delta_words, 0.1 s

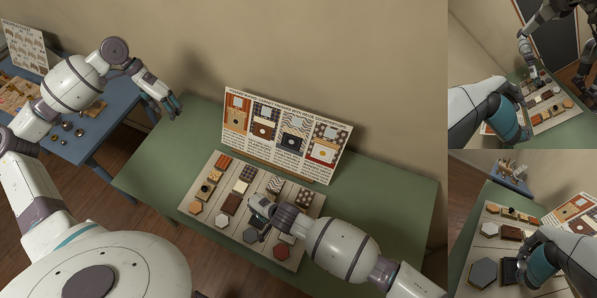R 5 1075 358, -2 100 0, -52 -1 86, 19, tips 21 38 152, 34 77 155, 9 76 154. L -303 735 634, 0 100 0, -90 0 43, 46, tips 21 -24 153, 33 -91 155, 9 -91 154. Base. Camera 1143, -11 84 53, 99 13 0

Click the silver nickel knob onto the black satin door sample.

R down 3 tipaway 0 close 13t499500500i500501500m500501500 L right 0 open 1t500501500i500499500m500500500 B500500500
